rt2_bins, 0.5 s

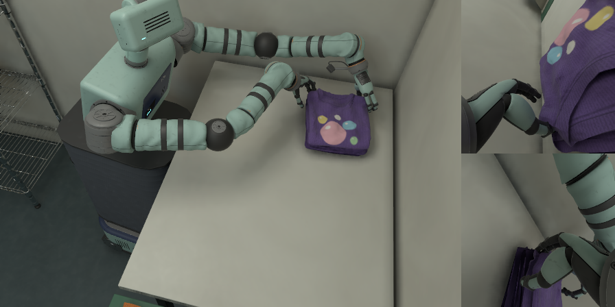R 576 247 68, 43 -2 -90, 24 97 9, 53, tips 13 7 105, 18 72 106, 3 73 105. L 770 287 79, 29 11 -95, -62 78 -10, 54, tips 13 -7 104, 18 -74 105, 4 -74 105. Base. Camera 676 -770 1018, -22 58 -79, 94 35 0

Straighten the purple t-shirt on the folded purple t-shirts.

0 132 130 132 125 132 142 116 128 132 128 128 126 128 128 125 128 122 129 130 129 124 106 113 127 124 128 128 131 128 128 131 128 128 128 128
